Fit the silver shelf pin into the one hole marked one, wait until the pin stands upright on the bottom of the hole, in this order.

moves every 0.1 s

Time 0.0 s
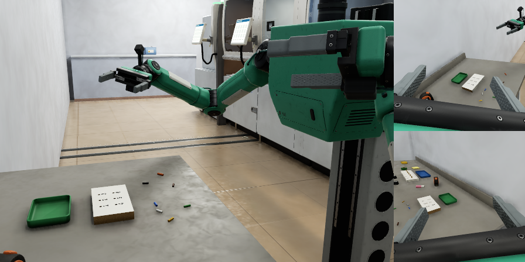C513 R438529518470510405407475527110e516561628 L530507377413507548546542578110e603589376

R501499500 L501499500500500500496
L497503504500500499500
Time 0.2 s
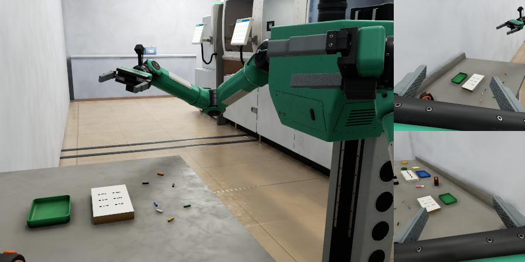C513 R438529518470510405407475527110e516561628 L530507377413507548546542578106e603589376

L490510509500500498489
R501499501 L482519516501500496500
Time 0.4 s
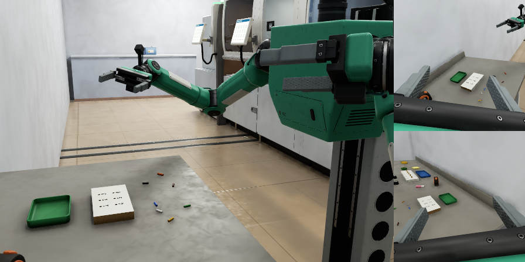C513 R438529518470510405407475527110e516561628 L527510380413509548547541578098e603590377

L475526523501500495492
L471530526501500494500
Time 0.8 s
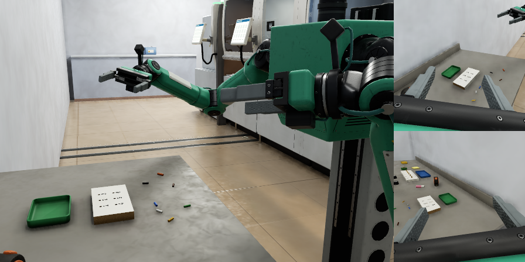C513 R437529518470510405407475527110e516561628 L513524391414516549551535579080e603595384

L471533525501500493490e495510515
L472534525502500492500e495509514
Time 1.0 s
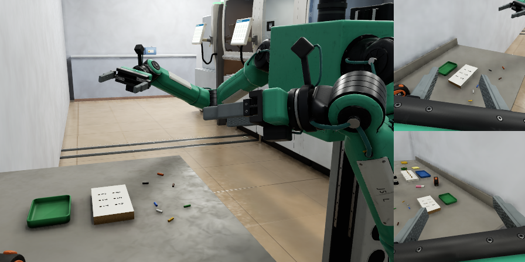C513 R437529518470510405407475527110e516561628 L508530395415520549553532579070e602597387

L473534524502499492488
L473536524501499491500
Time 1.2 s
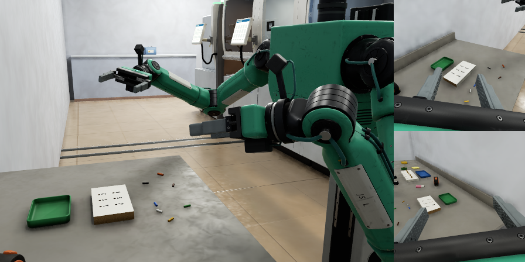C513 R437529518470510405407475527110e516561628 L502537400416524549554527579058e601599391

L473537524501500491487
L475537522502500491500
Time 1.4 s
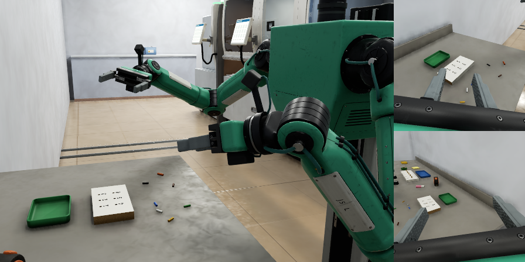C513 R437529518470510405407475527110e516561628 L494548407419530549556522580045e599600393

L476539521502500490495
L478541520502500488500
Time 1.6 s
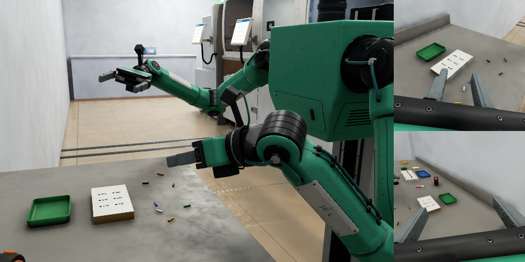C513 R437529518470510405407475527110e516561628 L488557411421536550558515580040e598601396

L480543519502500488500e491505514
L485540516502500489500e493505513
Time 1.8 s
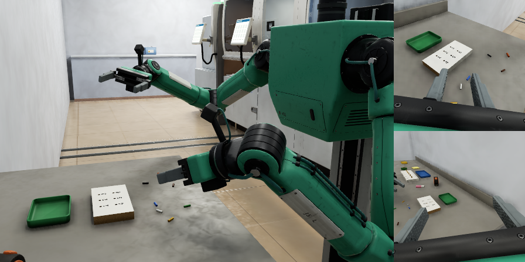C513 R437529518470510405407475527110e516561628 L484567415425542551559509580040e596603399

L490535512501500489500e495503509
L494528508501500491500e497501505
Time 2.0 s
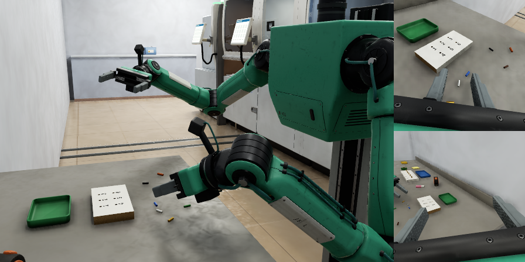C513 R437529518470510405407475527110e516561628 L482573417428546551560504580040e595603401

L498518504501500494500
L500510502
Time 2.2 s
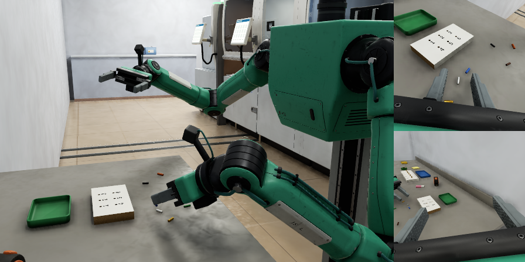C513 R437529518470510405407475527110e517561628 L481578418430550552560500580040e595603402

L501503500500500499500
L501500500
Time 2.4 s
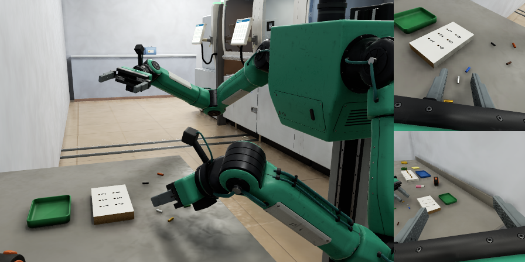C513 R437529518470510405407475527110e517561628 L481578419430550552560500580040e595604402

hold
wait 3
L502498499
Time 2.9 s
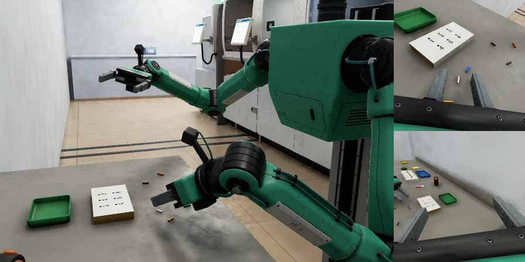C513 R437529518470510405407475527110e517561628 L481578419430550552560500580040e595603402

hold
hold
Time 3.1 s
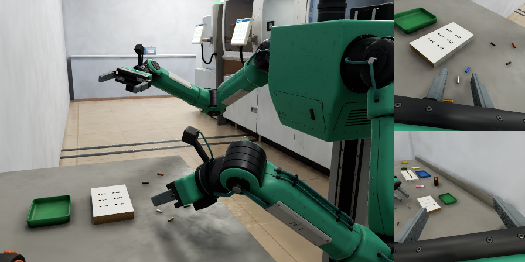C513 R437529518470510405407475527110e517561628 L481578419430550552560500580040e595603402

L501499500500500500496
L501500500
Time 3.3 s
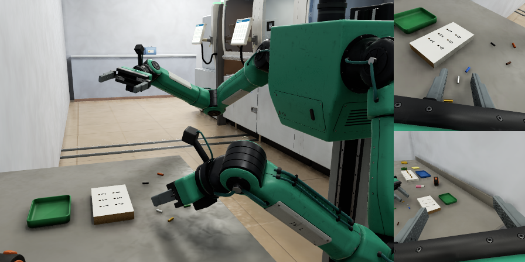C513 R437529518470510405407475527110e517561628 L481578419430550552560500580035e595603402

L500502500500500500497
L500503500
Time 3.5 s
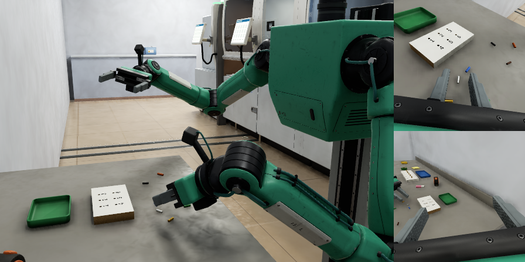C513 R437529518470510405407475527110e517561628 L481578419431550552560500580032e595603402

L500503501500500500497
L500504501
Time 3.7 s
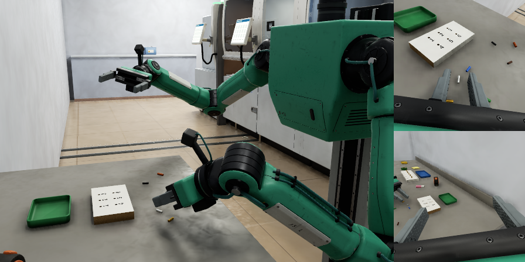C513 R437529518470510405407475527110e517561628 L481579419431550552560500580029e595604403

L500504501500500500496
L500504501
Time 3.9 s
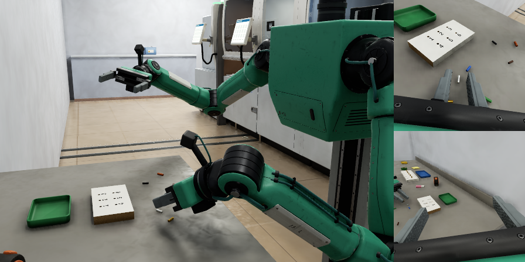C513 R437529518470510405407475527110e517561628 L480580419431550552560500580025e596604403

L500504500500500500497
L500504500
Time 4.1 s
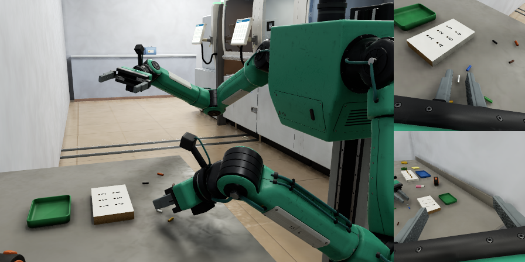C513 R437529518470510405407475527110e517561628 L480581419431550552560500580022e596604403

L500503501500500500496
L500503501
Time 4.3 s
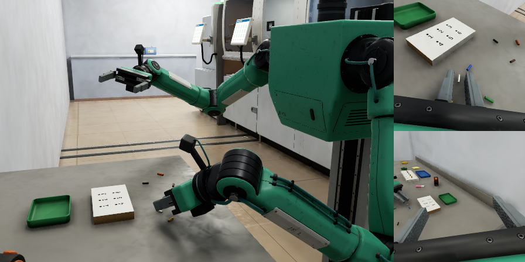C513 R437529518470510405407475527110e517561628 L480582420431550552560500580018e596604404

L500503500
L500504500
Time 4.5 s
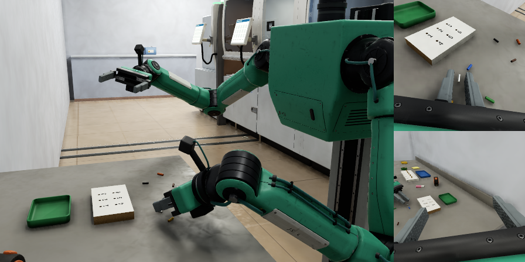C513 R437529518470510405407475527110e517561628 L480583420431550552560500580018e596604404

L500504501
L500503502
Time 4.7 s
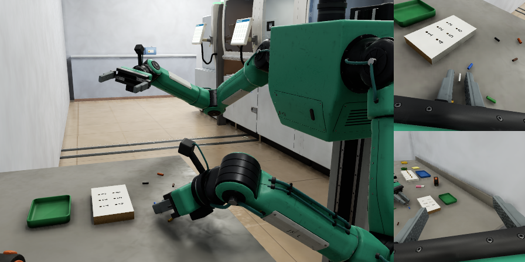C513 R437529518470510405407475527110e517561628 L479584420431550552560500580018e596604405

L500502501
L500501501
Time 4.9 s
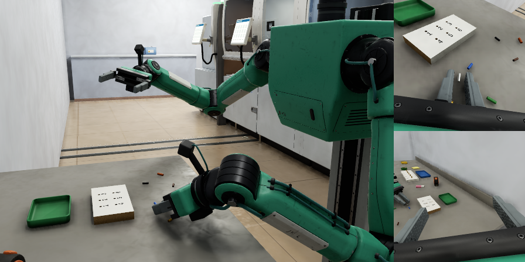C513 R437529518470510405407475527110e517561628 L479585420431550552560500580018e597605405

L500501501
L500502501
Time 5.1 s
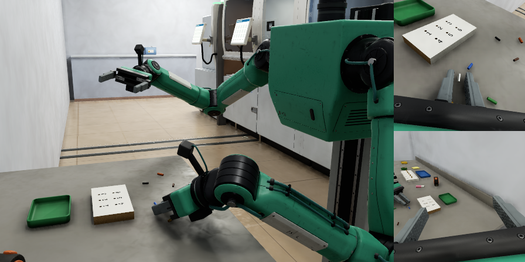C513 R437529518470510405407475527110e517561628 L479585421431550552560500580018e597605405

L501502501
L501499500
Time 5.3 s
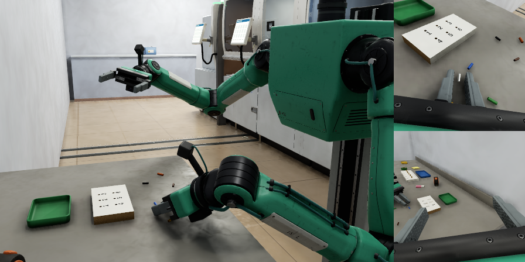C513 R437529518470510405407475527110e517561628 L479585421431550552560500580019e597605405

hold
hold
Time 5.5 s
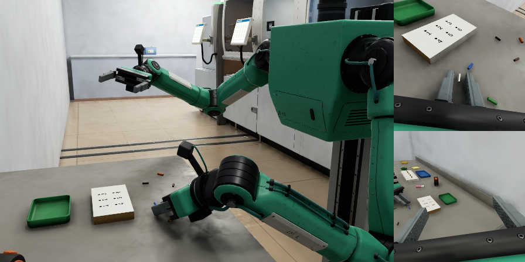C513 R437529518470510405407475527110e517561628 L479585421431550552560500580018e597605405

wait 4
L502499499
L502499498500501500495
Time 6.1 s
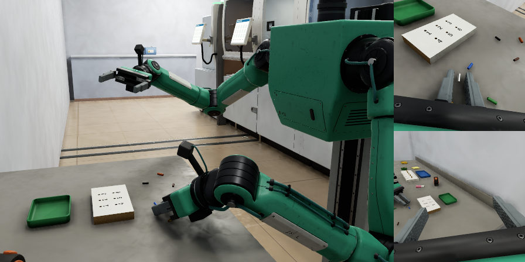C513 R437529518470510405407475527110e517561628 L479585421431550552560500580018e597605405

hold
hold
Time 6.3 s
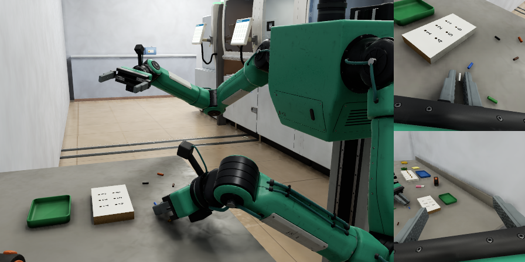C513 R437529518470510405407475527110e517561628 L479585420431550552561500580013e596605405

hold
L501499500500500500487
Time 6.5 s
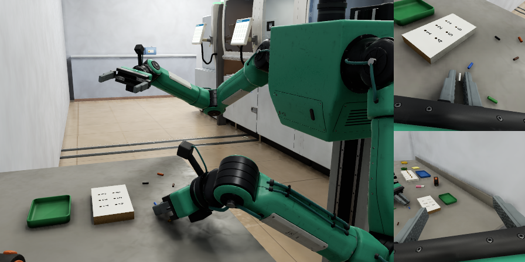C513 R437529518470510405407475527110e517561628 L479585420431550552561500580005e596605405

hold
hold
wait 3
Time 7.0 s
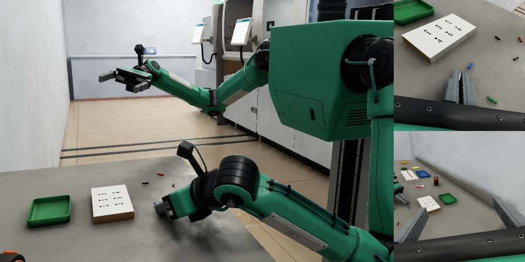C513 R437529518470510405407475527110e517561628 L479585421431551552561500580004e596605405

L501494499498502501500
L500488499494504501500
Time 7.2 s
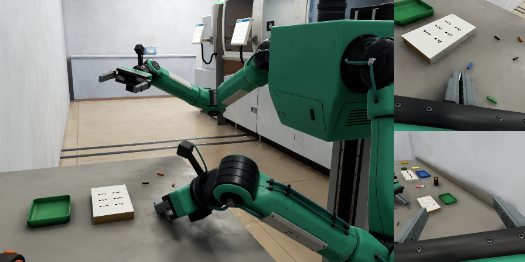C513 R437529518470510405407475527110e517561628 L479584421432551552561501579004e596604404

L498485499490507500500
L496485499487510500500
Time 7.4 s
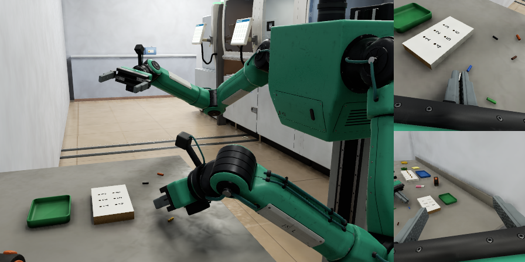C513 R437529518470510405407475527110e517561628 L478581420434555552565507576004e592602400

L495487499486512500500
L494488499486512500500
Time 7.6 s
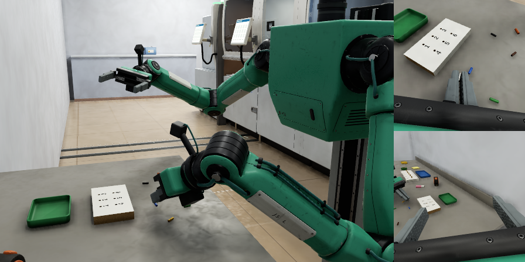C513 R437529518470510405407475527110e517561628 L477579420439561551572515568004e587599394

L493490499486511500500
L493491499486511500500
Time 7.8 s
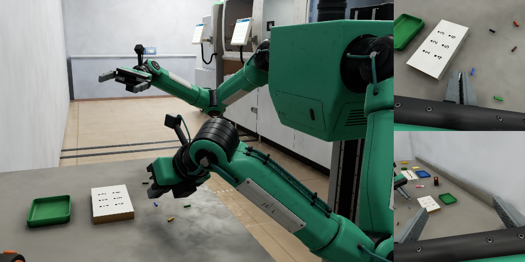C513 R437529518470510405407475527110e517561628 L475576420444566549577521560004e581595390

L493491499486511500500
L492491499486511501500
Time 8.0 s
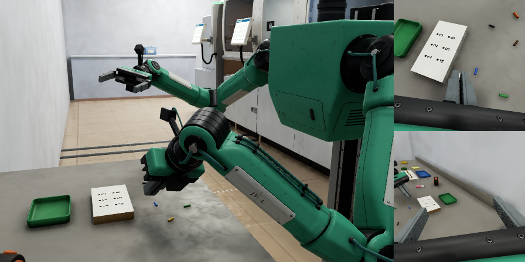C513 R437529518470510405407475527110e517561628 L473575420448572546582527551004e576591386

L491492499486511501500
L491494499487511500500
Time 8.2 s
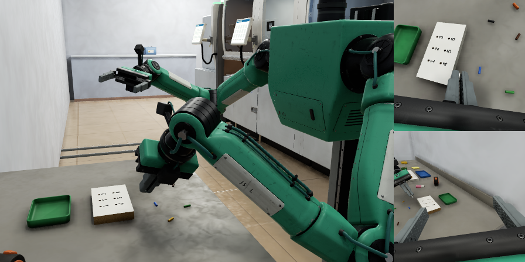C513 R437529518470510405407475527110e517561628 L471573420451576543586532540004e571587383

L490494499486511500500
L490494499486511500500
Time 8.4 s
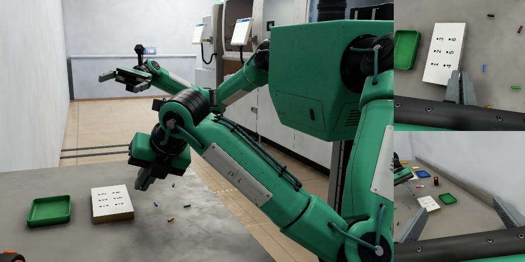C513 R437529518470510405407475527110e517561628 L469572419454580540588535532004e566583381

L490495499486511500500
L490496499486511500500
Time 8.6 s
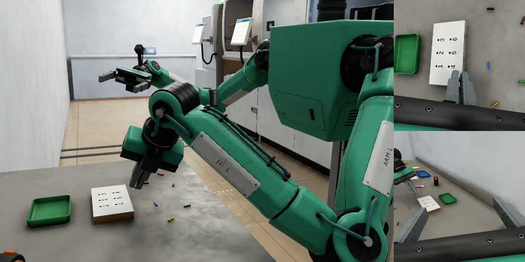C513 R437529518470510405407475527110e517561628 L466571419459585533591538517004e561579380

L490497499486511501500
L490497500486511501500
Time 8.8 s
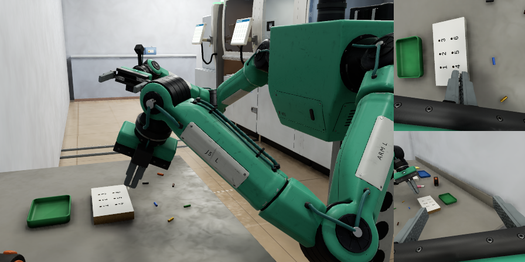C513 R437529518470510405407475527110e517561628 L464571419461588527592539505004e557575379

L490498499486511500500
L490498499486512500500
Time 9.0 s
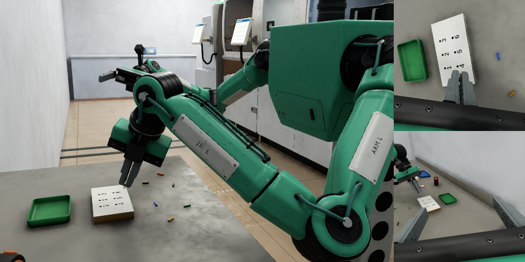C513 R437529518470510405407475527110e517560628 L462570419463590522592539497004e553571378

L490499499487511501500
L491500500487511501500
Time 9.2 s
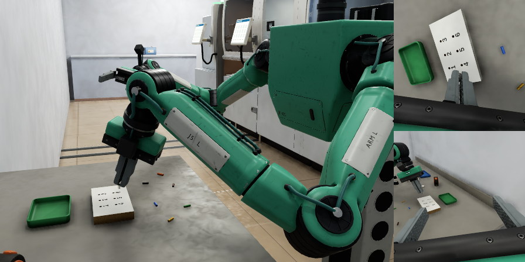C513 R437529518470510405407475527110e517560628 L459570419465593514591537482004e550568378

L491501499486511500500
L491501499486511500500
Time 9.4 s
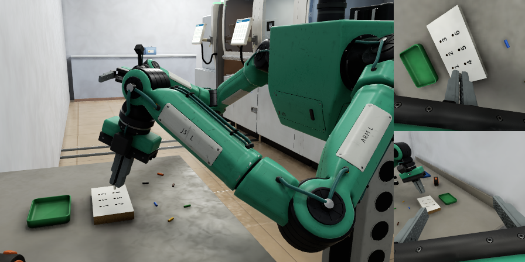C513 R437529518470510405407475527110e517560628 L456571419466594507589534470004e547565378

L492502499486511501500
L493502500486511501500
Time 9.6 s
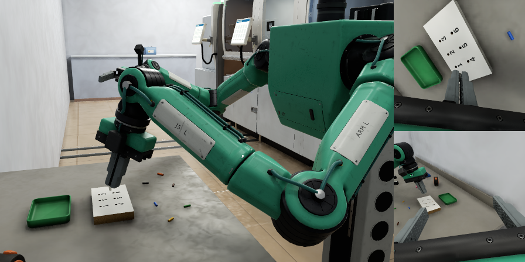C513 R437529518470510405407475527110e517560628 L454571418466594500586530459004e545562378

L494502500486511500500
L494504500486511500500
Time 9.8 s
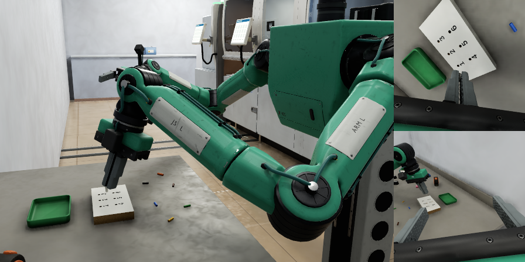C513 R437529518470510405407475527110e517560628 L453572418466594492582525449004e542560378

L495505500486511501500
L496505500486511501500
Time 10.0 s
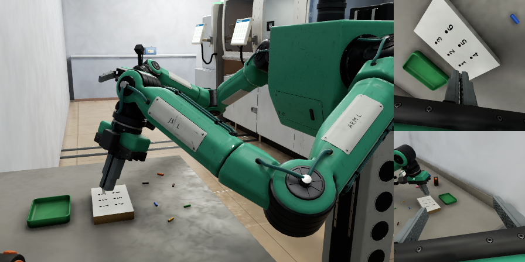C513 R437529518470510405407475527110e517560628 L451573419465593485577519439004e541558378

L497505499487511500500
L498506500487511500500
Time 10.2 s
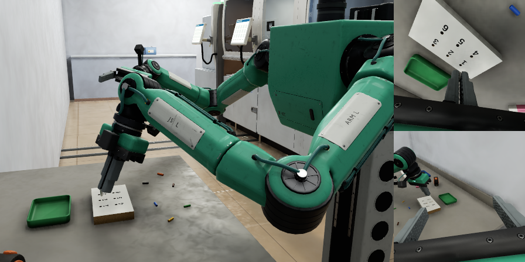C513 R437529518470510405407475527110e517560628 L450575419464591478572512431004e540557378

L499506500488510501500
L501505500490508501500
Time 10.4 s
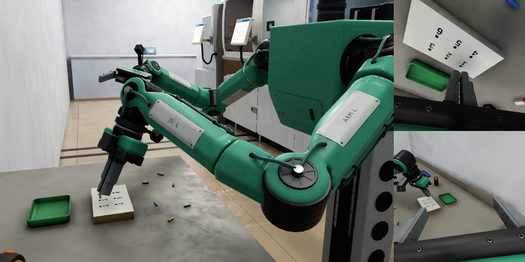C513 R437529518470510405407475527110e517560628 L450576419462588472566505425004e539556378

L502503499494505500500
L501502500496503500500
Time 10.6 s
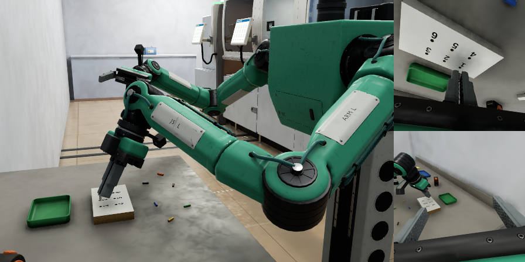C513 R437529518470510405407475527110e517560628 L450577419461587469563501422004e539555378

hold
hold
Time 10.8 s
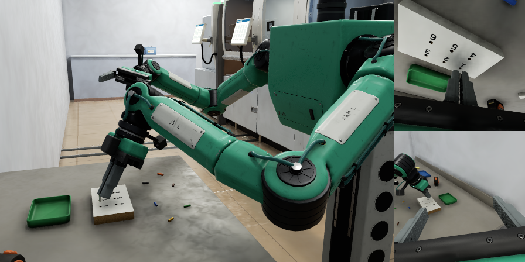C513 R437529518470510405407475527110e517560628 L450577419460586468562500422004e539555378

hold
L502502499500501500500
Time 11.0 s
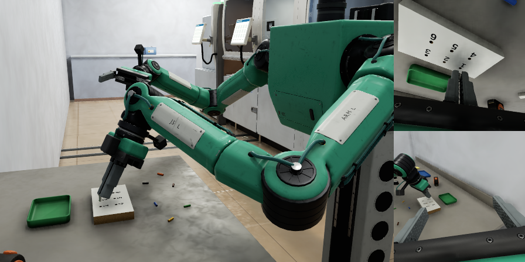C513 R437529518470510405407475527110e517560628 L450577419460586468562500421004e539555378

L502505499499501500500
L501505499
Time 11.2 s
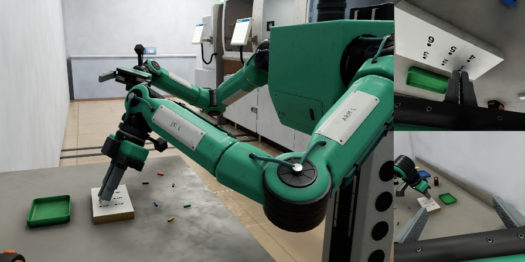C513 R437529518470510405407475527110e517560628 L450579419460586468561499421004e540556378

L501503499
Le500498498
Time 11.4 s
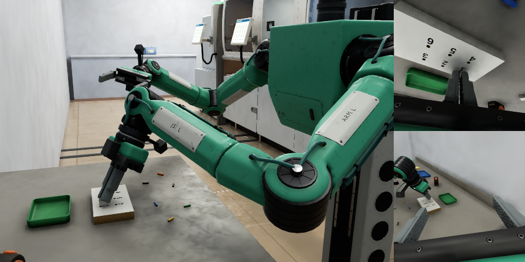C513 R437529518470510405407475527110e517560628 L450580418460586468561499421004e540556378

hold
hold
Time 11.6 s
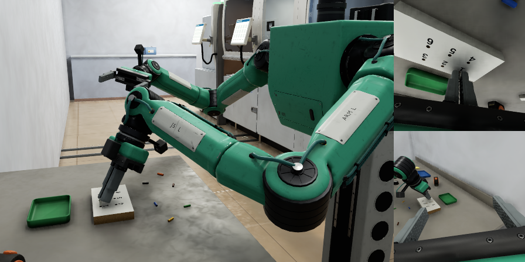C513 R437529518470510405407475527110e517561628 L450580418460586468561499421004e540555377

hold
L501500499
L501501499
